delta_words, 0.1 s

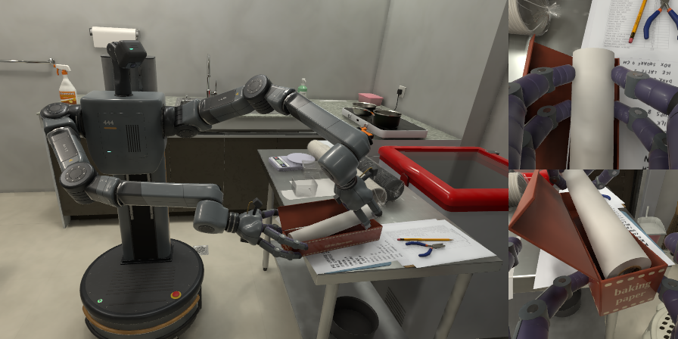R 150 567 823, 97 22 8, 8 0 -100, 151, tips 22 -86 176, 22 86 176, -22 70 175, -22 -14 177. L 368 510 876, 52 76 39, 40 19 -90, 35, tips 22 27 175, 22 -28 176, -22 -29 176, -22 29 175. Camera 613, 2 40 92, 100 -5 0

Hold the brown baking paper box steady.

R left 1 up 1 tipaway 0t500500499i500500500m500481502r500517493 L left 2 down 8 tipleft 1 close 15t500468485i500546476m500548476r500454477
